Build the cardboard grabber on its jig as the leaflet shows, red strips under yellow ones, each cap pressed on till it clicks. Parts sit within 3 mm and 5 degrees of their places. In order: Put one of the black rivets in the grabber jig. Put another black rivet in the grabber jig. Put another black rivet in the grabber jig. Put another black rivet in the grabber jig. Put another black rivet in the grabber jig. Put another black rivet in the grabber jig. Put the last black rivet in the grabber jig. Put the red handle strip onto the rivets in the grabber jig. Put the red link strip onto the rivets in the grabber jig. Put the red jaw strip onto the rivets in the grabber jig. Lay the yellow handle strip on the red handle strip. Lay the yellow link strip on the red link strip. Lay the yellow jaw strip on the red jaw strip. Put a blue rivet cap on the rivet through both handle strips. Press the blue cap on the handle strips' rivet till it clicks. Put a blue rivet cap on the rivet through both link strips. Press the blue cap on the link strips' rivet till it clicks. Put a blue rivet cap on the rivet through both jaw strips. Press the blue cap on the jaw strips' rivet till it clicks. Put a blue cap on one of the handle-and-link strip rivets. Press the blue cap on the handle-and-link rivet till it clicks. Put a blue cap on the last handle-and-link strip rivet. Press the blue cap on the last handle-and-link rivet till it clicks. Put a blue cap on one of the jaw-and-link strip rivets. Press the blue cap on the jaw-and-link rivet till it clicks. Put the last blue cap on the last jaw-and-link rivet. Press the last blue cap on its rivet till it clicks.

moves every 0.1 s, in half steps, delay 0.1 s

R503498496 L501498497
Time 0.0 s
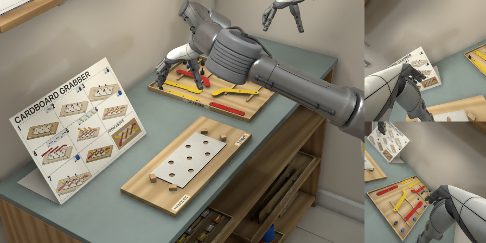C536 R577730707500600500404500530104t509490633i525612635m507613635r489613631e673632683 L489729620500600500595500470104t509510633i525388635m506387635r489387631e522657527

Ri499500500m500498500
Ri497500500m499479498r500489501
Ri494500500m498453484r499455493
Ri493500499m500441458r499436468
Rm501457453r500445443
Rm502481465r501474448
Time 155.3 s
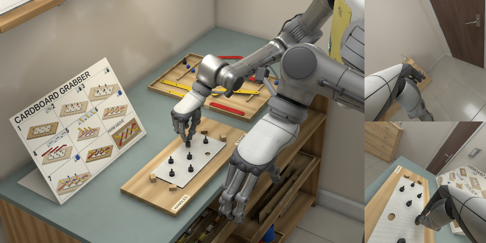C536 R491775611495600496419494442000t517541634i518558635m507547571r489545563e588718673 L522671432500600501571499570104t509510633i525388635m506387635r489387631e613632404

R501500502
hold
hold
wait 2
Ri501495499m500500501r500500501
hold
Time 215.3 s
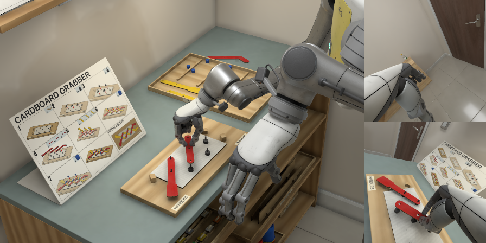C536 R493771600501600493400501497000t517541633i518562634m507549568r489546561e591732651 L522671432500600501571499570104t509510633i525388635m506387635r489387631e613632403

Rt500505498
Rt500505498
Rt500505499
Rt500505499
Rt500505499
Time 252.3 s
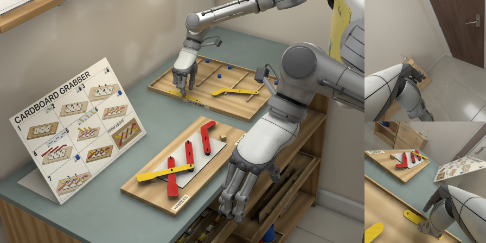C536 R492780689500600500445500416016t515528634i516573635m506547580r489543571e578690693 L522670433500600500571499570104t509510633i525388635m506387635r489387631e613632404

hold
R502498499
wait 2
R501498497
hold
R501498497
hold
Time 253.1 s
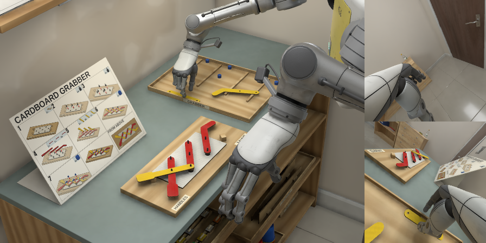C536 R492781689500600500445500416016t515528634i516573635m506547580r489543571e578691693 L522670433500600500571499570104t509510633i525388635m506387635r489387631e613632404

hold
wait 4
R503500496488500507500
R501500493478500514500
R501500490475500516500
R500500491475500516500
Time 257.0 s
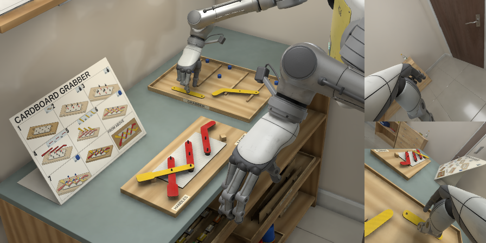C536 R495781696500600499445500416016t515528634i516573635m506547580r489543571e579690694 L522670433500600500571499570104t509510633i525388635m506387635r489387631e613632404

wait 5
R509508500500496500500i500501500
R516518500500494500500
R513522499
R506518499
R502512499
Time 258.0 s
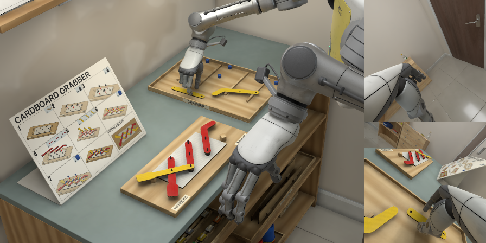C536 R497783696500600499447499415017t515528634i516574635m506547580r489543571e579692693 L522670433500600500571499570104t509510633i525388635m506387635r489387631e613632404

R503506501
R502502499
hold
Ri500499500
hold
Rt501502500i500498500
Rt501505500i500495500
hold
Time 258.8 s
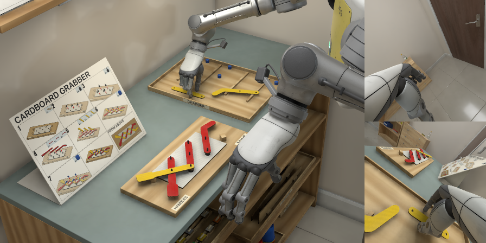C536 R498785696500600499447500415017t515528634i516574635m506547580r489543571e578693692 L522670433500600501571499570104t509510633i525388635m506387635r489387631e613632404

Rt501505500i500494500
Rt501505500i500493500
Ri501493500
Rt501504500i501492499
Rt501504500i501491499
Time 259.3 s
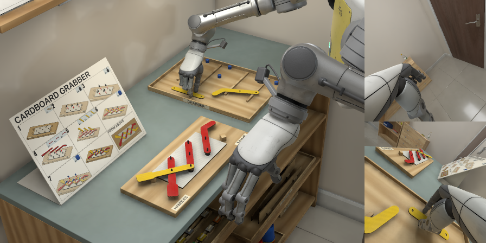C536 R497785695500600499447499415007t516535634i516569636m506547580r489543571e578693692 L522671432500600501571499570104t509510633i525388635m506387635r489387631e613632404

Rt500502500i500495499
Rt500504499i500494498m500500499
Rt500507498i501491497m500500497r500501497
Rt500507497r500500497
Rt500507498i501492498m500500497r500500497
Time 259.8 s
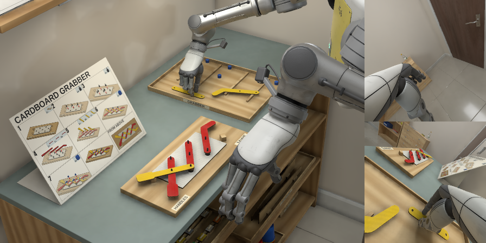C536 R497785696500600499447499415001t516538634i517562635m506547579r489543571e578693692 L522670432500600501571499570104t509510633i525388635m506387635r489387631e613632404

Rt500507498i501493498m500500497r500500497
Rt500508498i501492498m500500497r500500497
R503500501t501509497i502491497m500500497r500500497
R503484501t501509497m500500497r500501497
R504460500500498500500
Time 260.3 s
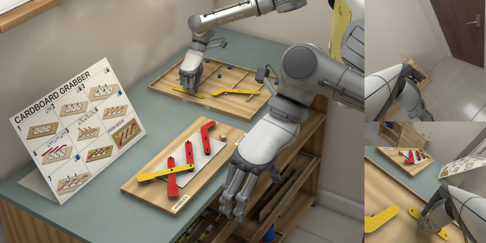C536 R497785696500600499447499415000t517540634i518560635m506548575r489543566e578693692 L522671432500600501571499570104t509510633i525388635m506387635r489387631e613632404

R503432494500490500500t501509497m500500497r500501497
R504418482500482500500e511452528
R502420453499478498500t501509497m500500497r500501498e506452524
R502434426499476498500
R503462402499476498500t501509497m500501497r500501499
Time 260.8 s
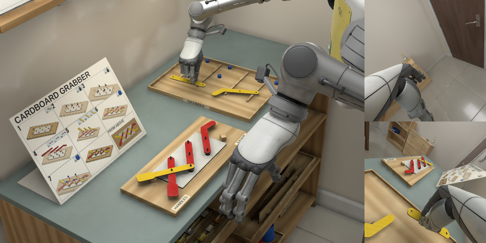C536 R498770692500600500456500410000t517540634i518560635m507548571r489545562e582683698 L522670433500600500571500570104t509510633i525388635m506387635r489387631e613632404

R504484392499476498500
R504496388498476497500
R504498388498474497500
R502498389499474498500
R502498389499476498500e467518482
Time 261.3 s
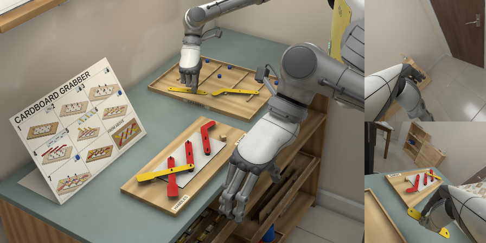C536 R498765665502600500477501403000t517540634i518560635m507549568r489546561e580684697 L522670433500600500571499570104t509510633i525388635m506387635r489387631e613632403

R503498391499476498500e463520479
R503498391499476498500e459524475
R504498388499476498500
R504498388499476498500
R502498389499476498500
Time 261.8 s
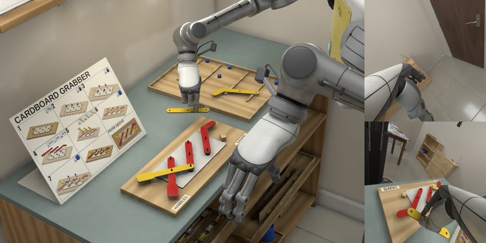C536 R498765636504600501499501400000t517540634i518560635m507549568r489546561e571689692 L522670433500600500571499570104t509510633i525388635m506387635r489387631e613632404

R502498392499476498500
R504500395500476500500
R504504404500478500500
R505512417500480500500
R503518435499484498500
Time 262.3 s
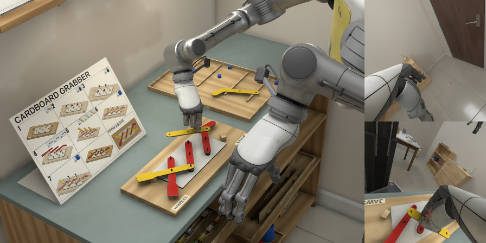C536 R498765609505600502520501402000t517540634i518560635m507549568r489546561e558697680 L522671432500600500571499570104t509510633i525388635m506387635r489387631e613632404

R503526460
R503528480
R503518494
hold
hold
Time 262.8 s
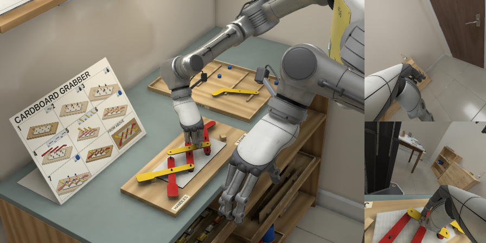C536 R499771598506600502527501404000t517540634i518560635m507549568r489546561e553702673 L522671432500600501571499570104t509510633i525388635m506387635r489387631e613632404

hold
hold
hold
R502500503
hold
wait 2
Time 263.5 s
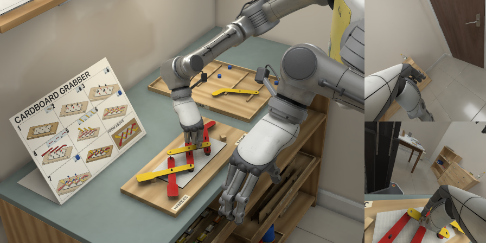C536 R499771598506600502527501404000t517540634i518560635m507549568r489546561e553702673 L522671432500600501571499570104t509510633i525388635m506387635r489387631e613632404

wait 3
R504506503497496502500
R504512503494494501500
R503514501
R503510501
R503510501
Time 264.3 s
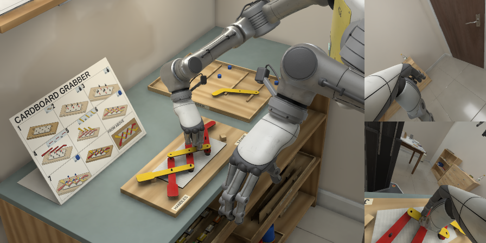C536 R499774598505600500529498404000t517540634i518560635m507549568r489546561e553703672 L522671432500600501571499570104t509510633i525388635m506387635r489387631e613632404

R502510503
R502512503
R503512501
hold
hold
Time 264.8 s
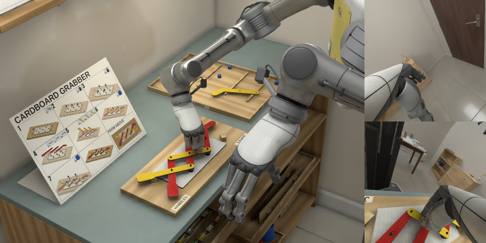C536 R499777598505600500529498404000t517540634i518560635m507549568r489546561e553704671 L522671432500600501571499570104t509510633i525388635m506387635r489387631e613632404

hold
Rt501508497r500501499
R502498503t500502499i500499499m500500502r500500502
Rt498490500i498512500m500499504r500499506
Rt497482501i498521501m500499510r500497510
R503498501t497481501i498521501m500499506
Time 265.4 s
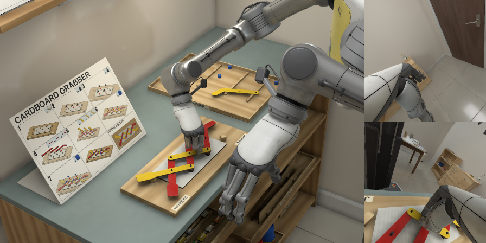C536 R499777598505600500529498404000t517539633i518561635m507549570r489546563e553704671 L522671432500600501571499570104t509510633i525388635m506387635r489387631e613632404

R503496501i499512500r500499505
R503490501m500500502
R501482502m500499504
R501468502
R503456505500502500500m500500502
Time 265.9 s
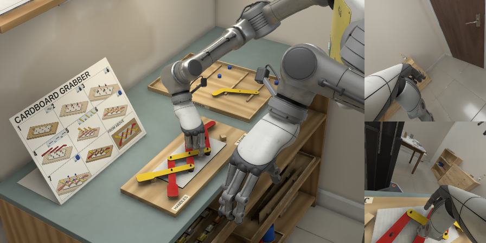C536 R499775598505600500529498404028t514520634i516581635m507547578r489544571e553704671 L522671432500600501571499570104t509510633i525388635m506387635r489387631e613632404

R510454517498508501500
R518462533498514501500
R524476539498524501500
R522486540498534501500
R521494538498538501500
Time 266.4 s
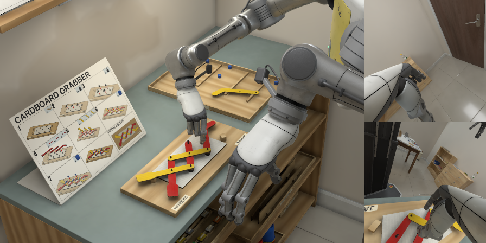C536 R501765603504600499520498402028t514520634i516581635m507547580r489544571e559699680 L522671432500600501571499570104t509510633i525388635m506387635r489387631e613632404

R520498537501538502500
R522498536501538502500
R522500536499538503500
R520500537499538503500
R520500537499538503500
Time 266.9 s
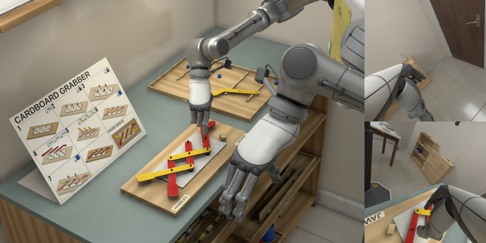C536 R506764613502600497486498401028t514520634i516581635m507547580r489544571e576698688 L522671432500600501571499570104t509510633i525388635m506387635r489387631e613632404

R520498537499538503500
R522500536501538502500
R521500534501538502500
R520500537501538502500
R520500537501538502500
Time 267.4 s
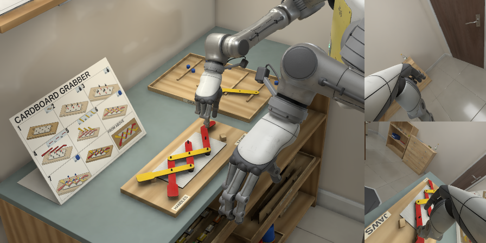C536 R511764622500600497453497412028t514520634i516581635m507547580r489544571e593698692 L522670432500600501571499570104t509510633i525388635m506387635r489387631e613632403

R520500537502538503500
R521500534502538503500
R521500534501538502500
R521500534501538502500
R519500535504538503500
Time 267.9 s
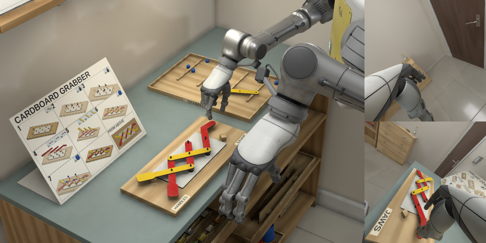C536 R516764631498600498426497433028t514520634i516581635m507547580r489544571e611701690 L522670432500600501571499570104t509510633i525388635m506387635r489387631e613632403

R519500535504538503500
R519500535503538501500
R519500535503538501500
R519500535503538501500
R519500535503538501500
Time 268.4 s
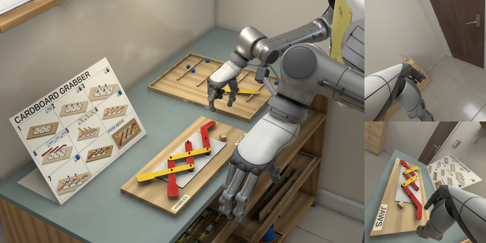C536 R521765641497600500408497461028t514520634i516581635m507547580r489544571e627708681 L522670432500600501571499570104t509510633i525388635m506387635r489387631e613632403

R519500535503538501500
R519500535503538501500
R519500535503538501500
R519500535504538500500
R519500535504538500500
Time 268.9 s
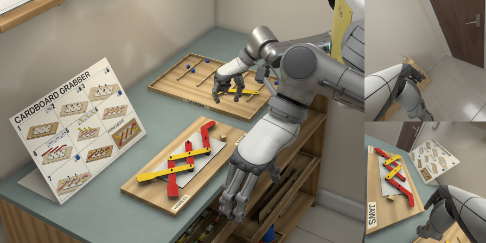C536 R525764649497600502400497491028t514520634i516581635m507547580r489544571e638715668 L522670432500600501571499570104t509510633i525388635m506387635r489387631e613632403

R519500535503538501500
R518500536503538501500
R518502536503538498500
R518502533503538498500
R517500534503538498500
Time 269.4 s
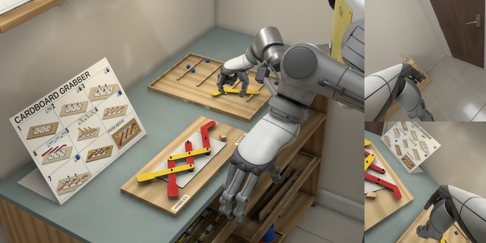C536 R531764660498600506404497528028t514520634i516581635m507547580r489544571e643722654 L522670432500600501571499570104t509510633i525388635m506387635r489387631e613632403

R517500534502538499500
R518500536502538499500
R518502536503538498500
R518500536503538498500
R517500534503538498500
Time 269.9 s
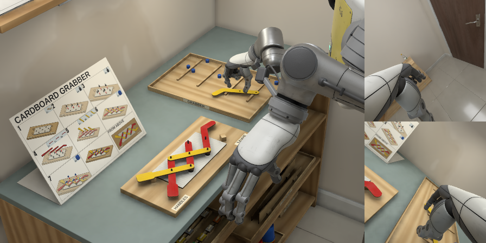C536 R535765669501600507419497559028t514520634i516581635m507547580r489544571e642728643 L522671432500600501571499570104t509510633i525388635m506387635r489387631e613632403

R517502534501538497500
R516502537501538497500
R516500537502538499500
R518500536503538498500
R518502536503538496500
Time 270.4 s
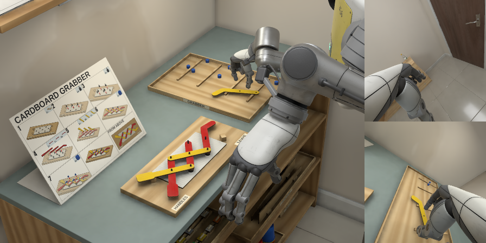C536 R540765678505600507444497583028t514520634i516581635m507547580r489544571e636733635 L522671432500600501571499570104t509510633i525388635m506387635r489387631e613632403

R518504536501538497500e465512490
R515508535501538497500
R515512535501538497500
R514516533501538497500
R514522529501538497500e467506507
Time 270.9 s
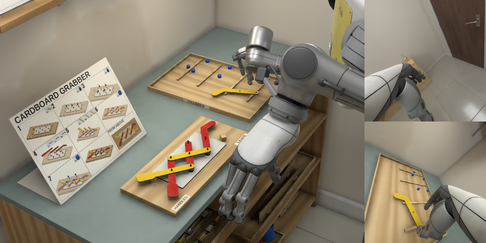C536 R545766687509599506475497597028t514520634i516581635m507547580r489544571e627736631 L522671432500600501571499570104t509510633i525388635m506387635r489387631e613632403

R512528525501538497500e474502519
R511532524501538497500e467504511
R507536517501538497500e458508494
R504538511501534497500
R504536507501522497500
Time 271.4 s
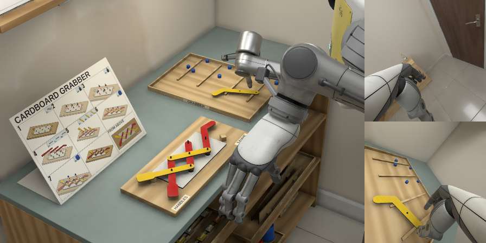C536 R548774693512599502509497599028t514520634i516581635m507547580r489544571e619738631 L522670432500600501571499570104t509510633i525388635m506387635r489387631e613632403

R503534505500510500500
R504522503
hold
hold
hold
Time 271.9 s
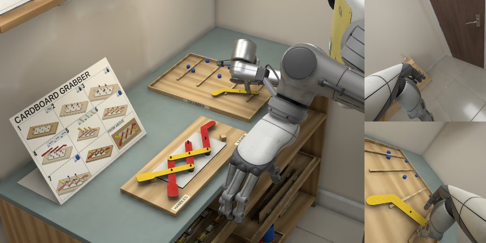C536 R548780694513599501520496598028t514520634i516581635m507547580r489544571e615739629 L522671432500600501571499570104t509510633i525388635m506387635r489387631e613632403

hold
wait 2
R497508502t500502500i500499500e499498510
R492516502t501505500i500496500e499496519
R495520503t501505500e502496520
R499518503500498500500t501505500i500495500e505496518
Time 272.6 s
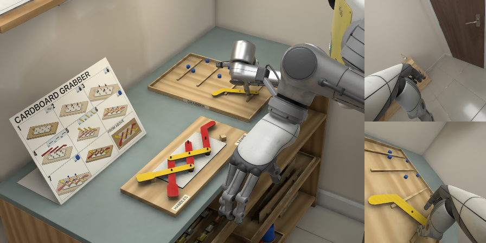C536 R547782694513599501520496598026t514522634i516580635m507547580r489544571e615738631 L522671432500600501571499570104t509510633i525388635m506387635r489387631e613632403

R501512502t501504500i500496500e506498510
R503506501500500500500t501504500i500496500
R503502501t501504500i500495500
Rt501504500
Rt501504500i500495500
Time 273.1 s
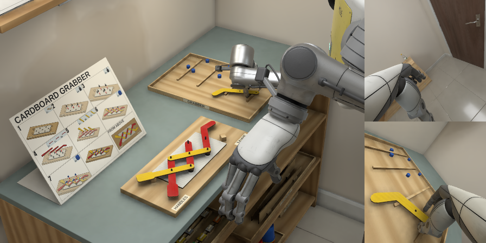C536 R547785694514599502519496598017t515528634i517575635m507547580r489544571e616738633 L522671432500600501571499570104t509510633i525388635m506387635r489387631e613632403

Rt501504500i500495500
Rt501504500i500495500
Rt501504500i500495500
Rt500501499i500498499
Rt500505498i500494498m500500499r500500499
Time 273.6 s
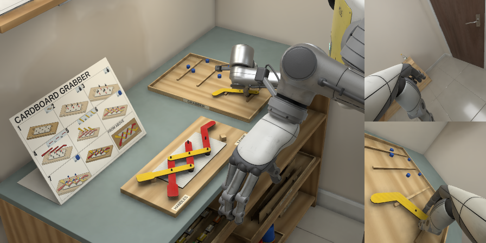C536 R547785694514599502519496598009t516533635i517568636m507547580r489544571e616738633 L522671432500600501571499570104t509510633i525388635m506387635r489387631e613632403

Rt500509497i501490497m500500496r500500497
Rt501512497i502490497
R503490501t501511497r500500497
R503472501500496500500t501511497m500500497r500500497
R502458499500488500500t501511497m500500497r500500497
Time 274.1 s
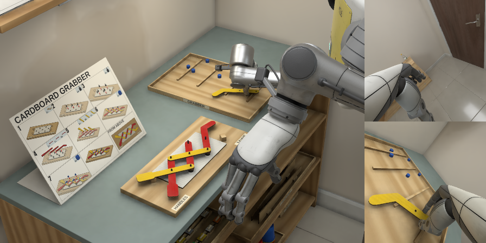C536 R547784694514599502519496598007t516534634i517567635m507547576r489544568e616738633 L522671432500600501571499570104t509510633i525388635m506387635r489387631e613632403

R502458499500474500500t501511497i501490497m500500497r500501497
R501460497500466500500t501510497m500500497r500501497
R499462494498462501500t501511497m500500497r500501497e545482528
R497464490498462501500t501511497m500500497r500501497
R495468487500460500500t501510497m500500497r500501497
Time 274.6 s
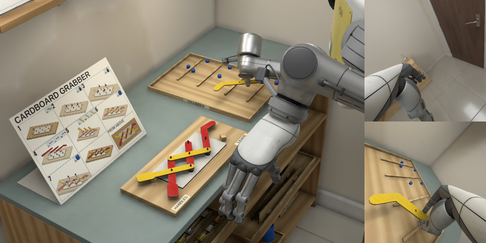C536 R546773693513599505493496600007t516534634i517567635m507547571r489545563e623735637 L522670432500600501571499570104t509510633i525388635m506387635r489387631e613632403

R492470482500460500500t501510497m500501497r500501498
R490472478498462501500t501510497r500501499
R488478475498462501500t501510497
R486482471498462501500t501510497
R485488469498462501500t501510497e527480528
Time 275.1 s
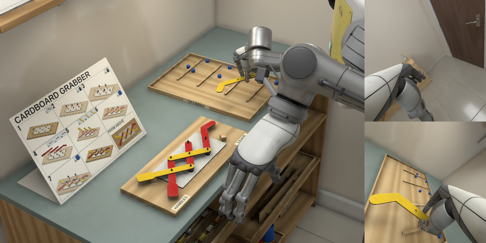C536 R543767688511599509463496593008t516534634i517567635m507548568r489546560e633731643 L522671432500600501571499570104t509510633i525388635m506387635r489387631e613632403

R483492469498462501500t501510497
R484496470500462500500t501510497
R485498469500462500500t501510497
R484500468498462501500t501510497
R484500468498462501500t501510498
